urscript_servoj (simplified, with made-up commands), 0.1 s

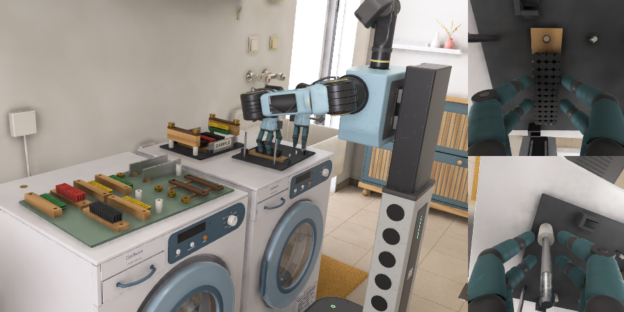R joints 80 55 -93 116 -100 83 129, 415 -190 892, 0 0 -100, -39 92 0, 28, tips 19 -22 131, 19 22 131, -19 21 131, -19 -21 131. L joints 76 14 -87 88 -103 89 -13, 453 -7 895, 0 0 -100, 6 -100 0, 38, tips 19 27 131, 19 -27 131, -19 -27 131, -19 27 131. Torso joints 703. Base. Camera -491 1484 1420, 57 -76 -30, -79 -61 6
right: servoj([1.3896, 0.9545, -1.6169, 2.0314, -1.7518, 1.4433, 2.2575])
right: rq_move(192)
right: set_thumb([0.019, -0.022, 0.131])
right: set_index([0.019, 0.022, 0.131])
right: set_middle([-0.019, 0.021, 0.131])
right: set_ring([-0.019, -0.021, 0.131])
left: servoj([1.3317, 0.2497, -1.5174, 1.5290, -1.8044, 1.5537, -0.2330])
left: rq_move(168)
left: set_thumb([0.019, 0.027, 0.131])
left: set_index([0.019, -0.027, 0.131])
left: set_middle([-0.019, -0.027, 0.131])
left: set_ring([-0.019, 0.027, 0.131])
set_torso([0.703])
set_base([0.000, 0.000, 0.0000])

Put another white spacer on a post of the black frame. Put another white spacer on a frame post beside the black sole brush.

right: servoj([1.4014, 0.9594, -1.6074, 2.0401, -1.7376, 1.4578, 2.2585])
right: rq_move(193)
right: set_ring([-0.019, -0.022, 0.131])
left: servoj([1.3411, 0.2507, -1.5099, 1.5358, -1.7958, 1.5651, -0.2291])
left: rq_move(167)
